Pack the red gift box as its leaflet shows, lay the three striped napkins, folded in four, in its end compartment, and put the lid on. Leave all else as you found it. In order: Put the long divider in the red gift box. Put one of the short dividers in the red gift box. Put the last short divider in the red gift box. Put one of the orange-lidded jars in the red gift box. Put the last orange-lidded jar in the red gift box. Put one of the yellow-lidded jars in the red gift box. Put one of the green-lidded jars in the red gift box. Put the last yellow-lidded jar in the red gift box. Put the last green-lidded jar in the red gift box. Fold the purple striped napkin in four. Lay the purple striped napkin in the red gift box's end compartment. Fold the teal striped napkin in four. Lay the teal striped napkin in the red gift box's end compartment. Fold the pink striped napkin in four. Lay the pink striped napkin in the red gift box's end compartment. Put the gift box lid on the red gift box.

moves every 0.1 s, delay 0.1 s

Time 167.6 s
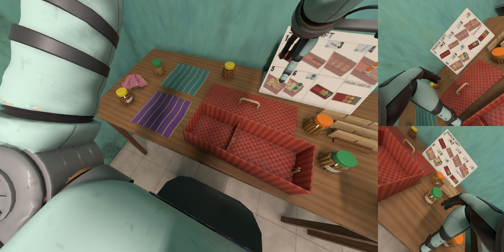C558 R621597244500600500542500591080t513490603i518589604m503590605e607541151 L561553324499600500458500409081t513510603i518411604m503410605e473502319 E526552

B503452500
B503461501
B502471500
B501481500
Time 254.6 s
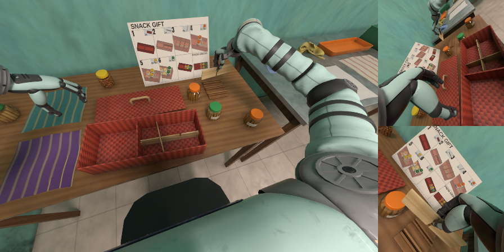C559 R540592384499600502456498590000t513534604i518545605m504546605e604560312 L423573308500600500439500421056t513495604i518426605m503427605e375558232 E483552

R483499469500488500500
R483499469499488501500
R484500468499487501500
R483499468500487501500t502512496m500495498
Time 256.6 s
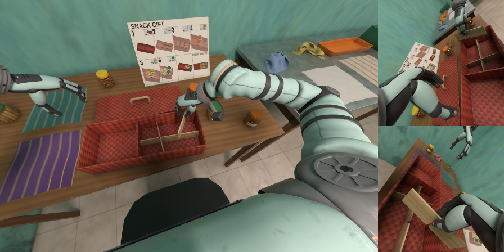C559 R503595317496600503403495522000t513534604i518545605m504546605e600568313 L423573308500600500439500421056t513495604i518426606m503427605e375558232 E483552

R493509491
R495506494
R498503497
hold
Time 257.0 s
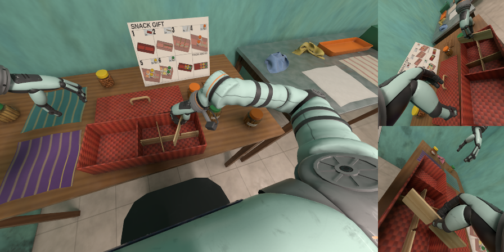C559 R500599313496600503402495519000t513534604i518545605m504546605e596572314 L423573308500600500439500421056t513495604i518426605m503427605e375558232 E483552

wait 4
R501499499
hold
hold
R501505499500499501500
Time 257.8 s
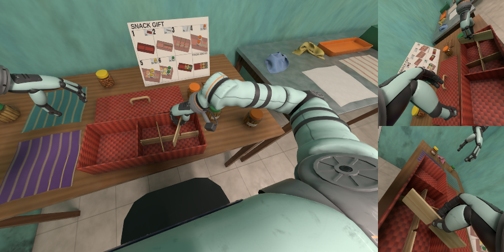C559 R500600313496600503402495519000t513534604i518545605m504546605e596572314 L423574308500600500439500421056t513495604i518426606m503427605e375558232 E483552

R501511499499497501500
R501516500499496501500
R501518500500495501500e503517491
R502514499500494501500
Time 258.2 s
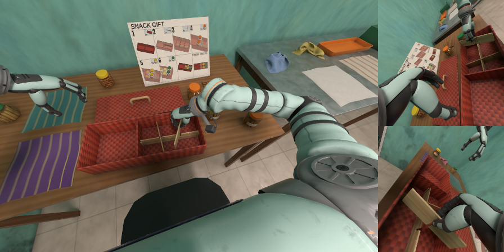C559 R500606313494600502401494515000t513534604i518545605m504546605e597576312 L423574308500600500439500421056t513495604i518426606m503427605e375558232 E483552

R501509499500493501500i500492497m500495497
R501505500500493500500
R501502499500492500500
R500501499500492500500
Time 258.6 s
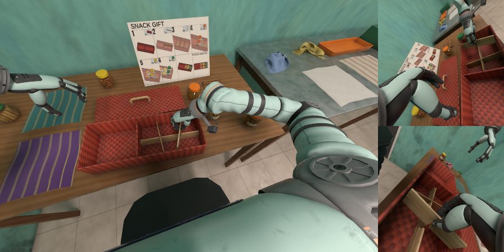C559 R500610313494600501400494504000t513534604i519545605m504545605e598579309 L423573308500600500439500421056t513495604i518426605m503427605e375558232 E483552

R500501499500493500500
R501501499500492500500
R501500499500492500500
R501500499500493500500
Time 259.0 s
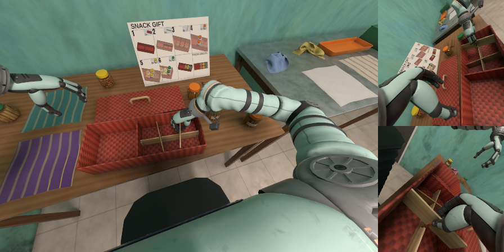C559 R500611313494600500401494491000t513534604i519545605m504545605e598579310 L423573308500600500439500421056t513495604i518426605m503427605e375558232 E483552

R501501500500493500500
R500500499500494500500
R500499499500496500500
hold
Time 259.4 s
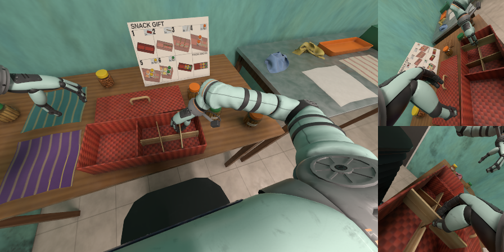C559 R500612313494600499402494482000t513534604i519545605m504545605e597579310 L423573308500600500439500421056t513495604i518426605m503427605e375558232 E483552

R501499499
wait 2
R501499499500499500500
R500500499499498499500
R500500500499498499500
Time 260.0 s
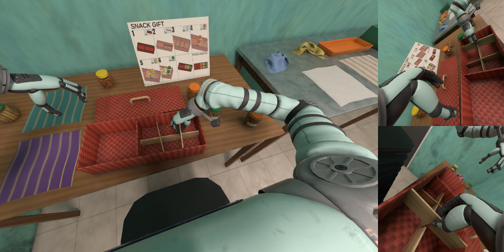C559 R500612313494600499402494480000t513534604i519545605m504545605e597579311 L423573308500600500439500421056t513495604i518426605m503427605e375558232 E483552

R500500500499498499500
R501501499499498499500
R501502499
R500504499500499500500
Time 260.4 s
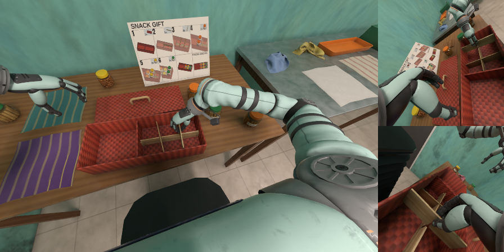C559 R500613313496600497403495477000t513534604i519545605m504545605e596578311 L423573308500600500439500421056t513495604i518426605m503427605e375558232 E483552

R500506499
R501506499
R501506499
R501506500
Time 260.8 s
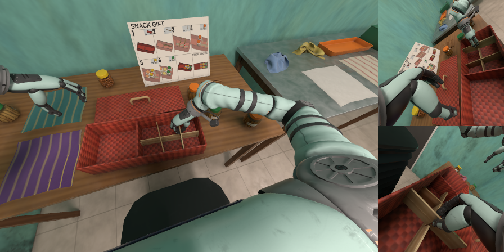C559 R500616313496600497403495476000t513534604i519545605m504545605e596580311 L423573308500600500439500421056t513495604i518426606m503427605e375558232 E483552

R501505500
hold
hold
hold
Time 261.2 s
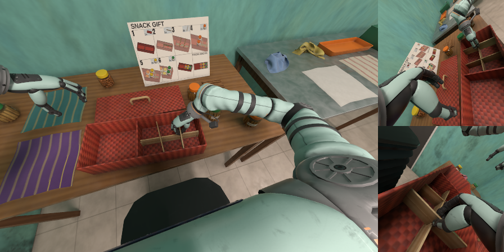C559 R500618313496600497403495477000t513534604i519545605m504545605e596581310 L423573308500600500439500421056t513495604i518426606m503427605e375558232 E483552

R500500498
hold
R500501499
R500501499
R500501499
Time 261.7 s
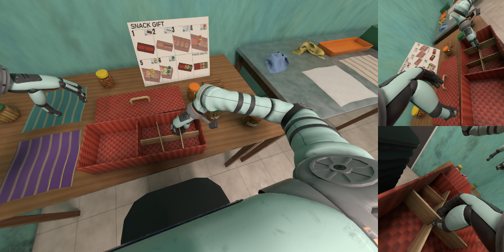C559 R500619313496600497403495477000t513534604i519545605m504545605e595582310 L423573308500600500439500421056t513495604i518426606m503427605e375558232 E483552

R501501499
hold
R501500500
hold
hold
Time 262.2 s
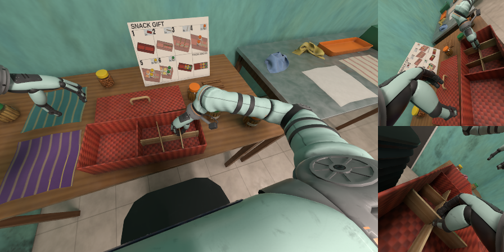C559 R500620313496600497403495477000t513534604i519545605m504546605e595582310 L423573308500600500439500421056t513495604i518426605m503427605e375558232 E483552

Rt501509497i499494498m500497499
Rt500503499i500498499m500499499
Rt500499500i500501500m500501500
Rt500498500i500501500
Rt500497500i500501500m500501500
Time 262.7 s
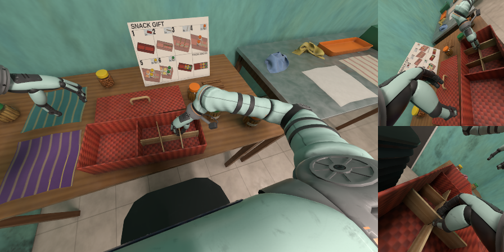C559 R500620313496600497403495476001t513534604i519547606m504547605e595582310 L423573308500600500439500421056t513495604i518426606m503427605e375558232 E483552

Rt500496500i500502499m500502499
Rt500493500i500505499m500505499
Rt499492501i499505500m500505500
Rt499491501m500503501
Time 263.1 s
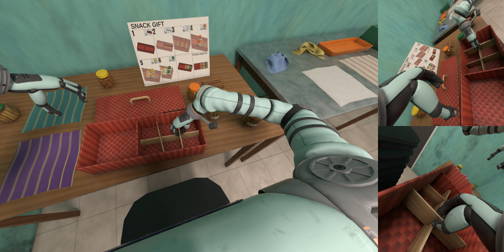C559 R500620313496600497403495476005t514532604i519549605m504549604e595582309 L423573308500600500439500421056t513495604i518426605m503427605e375558232 E483552

Rt499492501i499501500
Rt499492501
hold
R501500499
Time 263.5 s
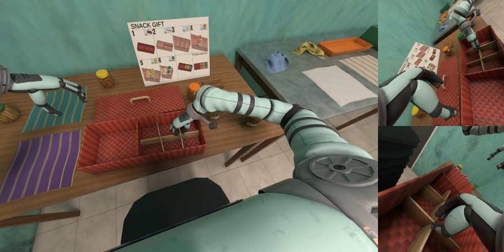C559 R500620313496600497403495477014t513526604i518553605m504553605e595582310 L423573308500600500439500421056t513495604i518426605m503427605e375558232 E483552

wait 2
Rt499497501
hold
Rt500498501
R501499500t500494501i500504500m500504500
R501495500t500487501i500510501m500510500
R501489499t500480500i500515501m500515500
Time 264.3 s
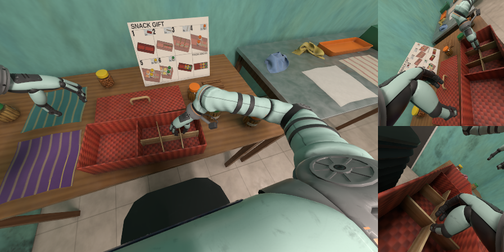C559 R500620313496600497403495477017t512524605i518553605m504553605e595582310 L423573308500600500439500421056t513495604i518426606m503427605e375558232 E483552

R501482499t500482499i500517500m500517500
R500477499t500485499i500518500m500518500
R501473501t500488500i500517500m500517500
R502471505
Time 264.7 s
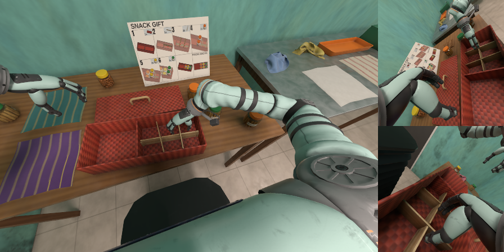C559 R500613313496600497403495477057t512503605i518573606m503572606e595578312 L423573308500600500439500421056t513495604i518426606m503427605e375558232 E483552

R504474516500501500500i500504499
R507479527500503499500
R510487534500503499500e500492503
R511495538501503499500
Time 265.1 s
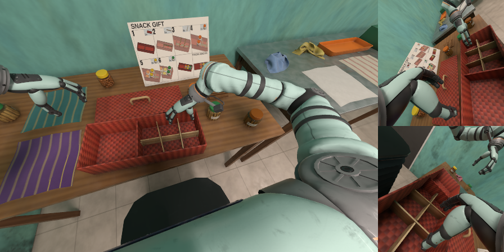C559 R501602320496600497402496479075t512495605i518583606m503584606e596570315 L423573308500600500439500421056t513495604i518426605m503427605e375558232 E483552

R511498540501504499500
R511498540501504499500
R511498540501503500500
R510498539501503499500
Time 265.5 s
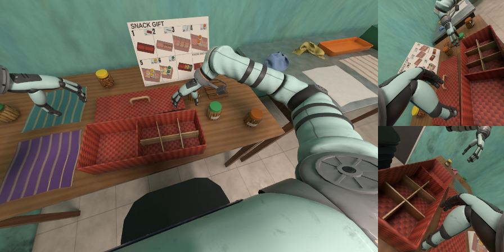C559 R506601338497600498401497484076t512495605i518583605m503584605e595568316 L423573308500600500439500421056t513495604i518426605m503427605e375558232 E483552

R510498539502504499500
R510498540502504499500
R511498540501504499500
R510498539501504499500
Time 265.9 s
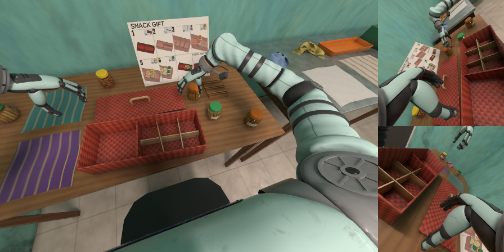C559 R510600357498600498401498489076t512495605i518583605m503584605e591567318 L423573308500600500439500421056t513495604i518426605m503427605e375558232 E483552

R510499537502503499500
R509502533502503499500
R507508527501503499500
R505514520501502499500
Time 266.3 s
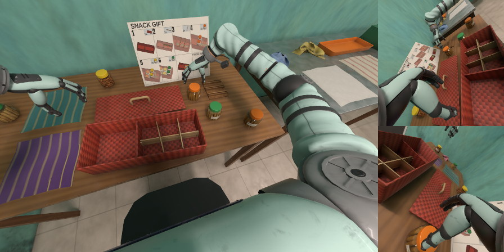C559 R514601373499600499400499493076t512495605i518583605m503584605e583565321 L423573308500600500439500421056t513495604i518426606m503427605e375558232 E483552

R504517511
R502517504
R501514500
R500509499
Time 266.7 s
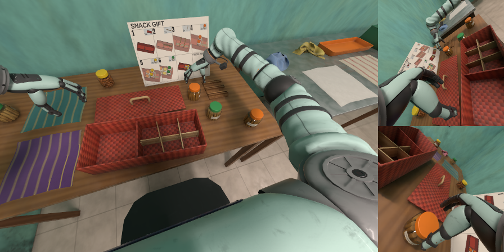C559 R516608380500600499400500495076t512495605i518583605m503584605e578567322 L423573308500600500439500421056t513495604i518426605m503427605e375558232 E483552

R500504499501501500500
hold
hold
R501498499
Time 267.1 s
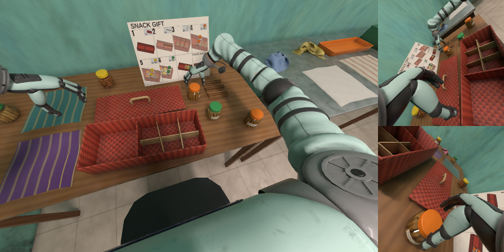C559 R516611380500600500400500496076t512495605i518583605m503584605e578569322 L423573308500600500439500421056t513495604i518426606m503427605e375558232 E483552

R501499499
R501502499
R500506498
R500508498
R501508498
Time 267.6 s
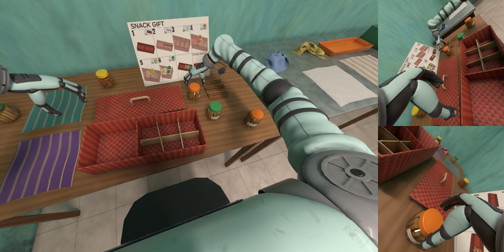C559 R516613380500600500400500496076t512495605i518583605m503584605e578570322 L423573308500600500439500421056t513495604i518426606m503427605e375558232 E483552

R501507499
R500505499
hold
hold
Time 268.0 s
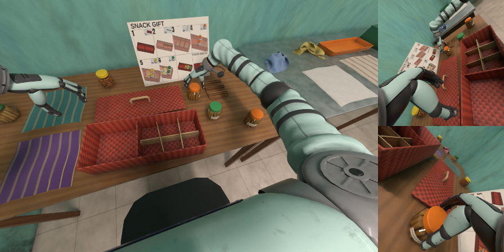C559 R516617380500600500400500496076t512495605i518583605m503584605e577572321 L423573308500600500439500421056t513495604i518426605m503427605e375558232 E483552

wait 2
Rt500501500i500497500m500498500
Rt500507500i500491500m500492500
Rt500510500i500488500m500489500
Rt500509499i500489500m500488500
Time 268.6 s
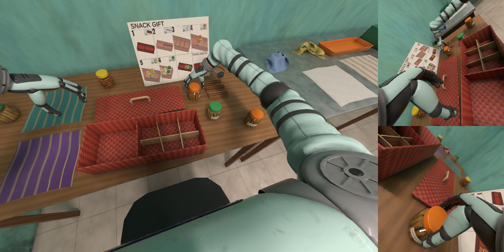C559 R516617380500600500400500496066t513499605i518577605m503579606e577572321 L423573308500600500439500421056t513495604i518426605m503427605e375558232 E483552

Rt500508499i500495500m500495500
Rt500498500i500502500m500495500
Rt501507500i500494500m500498499
Rt501517499i499487499m500495499
Rt501526497i499483498m500494499
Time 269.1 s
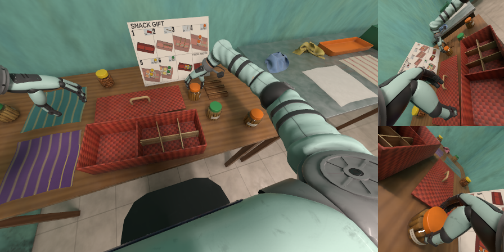C559 R516617380500600500400500496054t513504605i518572605m503571605e577572321 L423573308500600500439500421056t513495604i518426605m503427605e375558232 E483552

Rt501524497m500493499
Rt502526496i500481497m500491498
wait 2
R501495498t502524497i499482498
R501491498
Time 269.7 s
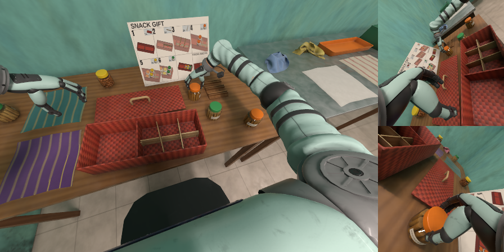C559 R516617380500600500400500496050t513507605i518570605m503570605e577572321 L423573308500600500439500421056t513495604i518426605m503427605e375558232 E483552

R500487499t501523497i499484498m500492499
R500484499
R500482499
R501483499
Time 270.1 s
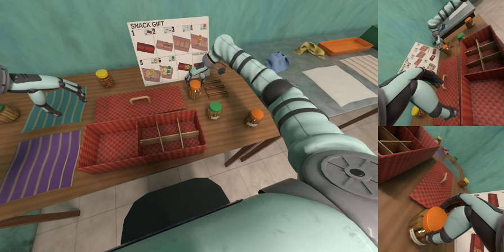C559 R516611380500600500400500496050t513506605i518570606m503570605e578570322 L423573308500600500439500421056t513495604i518426605m503427605e375558232 E483552

R501489498
hold
R500498499
hold
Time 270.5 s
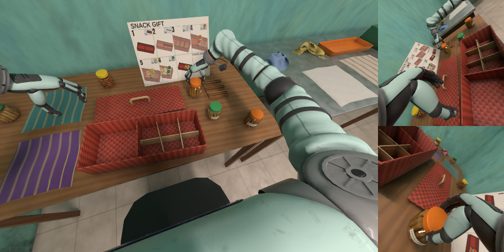C559 R516608380500600500400500496050t513506605i518570606m503570605e579568322 L423573308500600500439500421056t513495604i518426606m503427605e375558232 E483552

R500497499
R501490499
R501482499
R501476498
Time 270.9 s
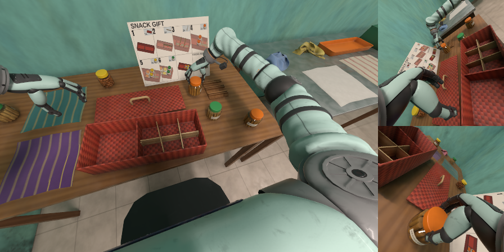C559 R516606380500600500400500496050t513506605i518570606m503570605e579567322 L423573308500600500439500421056t513495604i518426605m503427605e375558232 E483552

R500472498
R500467499
R499464497500499500500
R495466491500496500500
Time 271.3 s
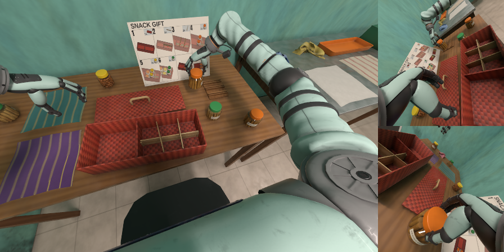C559 R516593380500600500400500496050t512506605i518570606m503570605e579561323 L423573308500600500439500421056t513495604i518426605m503427605e375558232 E483552

R489471483500493500500
R483481476499489500500
R479492472499487500500
R478497471500487500500
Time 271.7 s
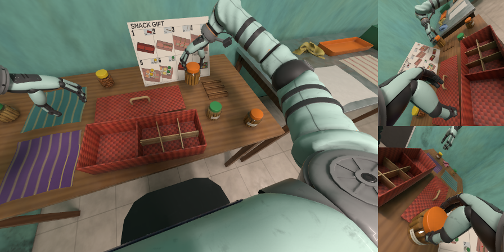C559 R510583372500600500402500483050t512506605i518570606m503569605e579556325 L423573308500600500439500421056t513495604i518426605m503427605e375558232 E483552

R478498470500487500500
R478499470499487500500
R478499469499486501500
R479498470499486501500
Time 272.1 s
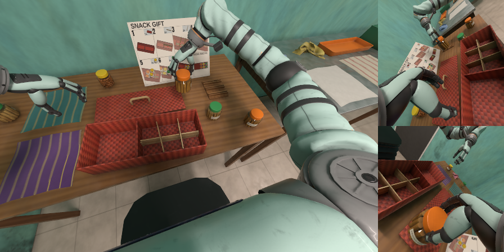C559 R500583358500600500407500463050t512506605i518570606m503569605e575557325 L423573308500600500439500421056t513495604i518426606m503427605e375558232 E483552

R478498470499487500500
R478498470500487500500
R479499470500487500500
R479498470499487501500
